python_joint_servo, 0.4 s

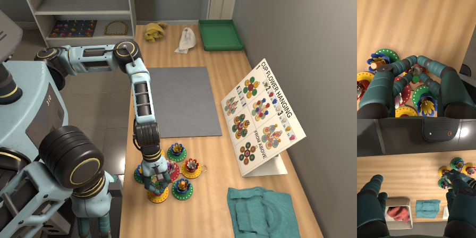R joints 156 66 -119 110 -55 112 134, 353 -301 362, 0 0 -100, 0 100 0, 112, tips 19 -66 131, 19 66 131, -19 66 131, -19 -66 131. L joints 98 6 -106 88 -85 55 -80, 451 -123 90, 12 -33 -94, -95 -32 0, 0, tips 19 8 130, 19 -6 130, -19 -13 131, -19 12 131. Torso joints 648. Base. Camera 491 -485 881, 4 65 -76, 100 -2 3
right.servo_j([2.730, 1.148, -2.078, 1.920, -0.953, 1.956, 2.346])
right.gripper.move(0.112)
right.move_thumb(0.019, -0.066, 0.131)
right.move_index(0.019, 0.066, 0.131)
right.move_middle(-0.019, 0.066, 0.131)
right.move_ring(-0.019, -0.066, 0.131)
left.servo_j([1.716, 0.107, -1.844, 1.542, -1.487, 0.965, -1.392])
left.gripper.move(0.000)
left.move_thumb(0.019, 0.008, 0.130)
left.move_index(0.019, -0.006, 0.130)
left.move_middle(-0.019, -0.013, 0.131)
left.move_ring(-0.019, 0.012, 0.131)
torso.move(0.648)
base.move(0.000, 0.000, 0.000)

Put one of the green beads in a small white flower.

left.servo_j([1.685, 0.097, -1.869, 1.531, -1.516, 0.935, -1.386])
left.move_thumb(0.019, 0.006, 0.130)
left.move_index(0.019, -0.001, 0.129)
left.move_middle(-0.019, -0.007, 0.129)
left.move_ring(-0.019, 0.006, 0.129)
